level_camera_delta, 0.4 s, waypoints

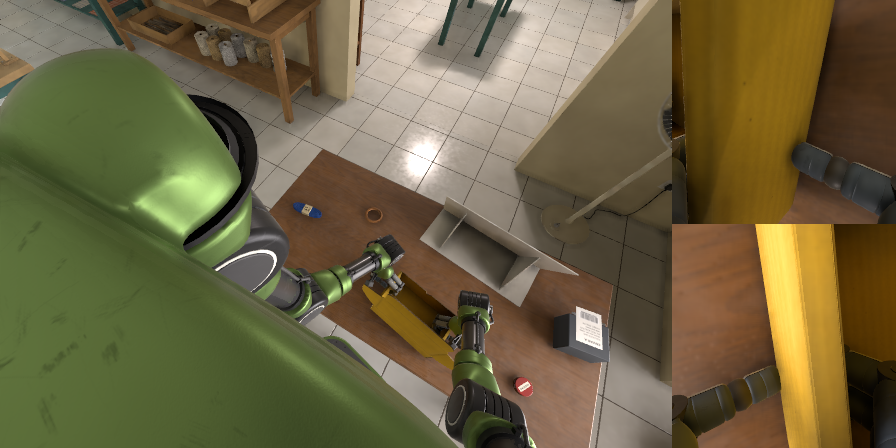R 358 1030 136, -34 94 1, -68 -25 69, 3, tips 0 -9 125, 12 11 130, -12 12 127. L 193 1006 284, 36 84 -42, -65 54 53, 15, tips 0 14 125, 12 -18 131, -12 -19 132. Base. Camera 1810, 0 88 48, 100 0 0

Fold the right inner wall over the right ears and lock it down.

R498503499499500501497t500512491i500486490m500493502 L496513503510502512485t500490498i500514491m500503500 B500500500
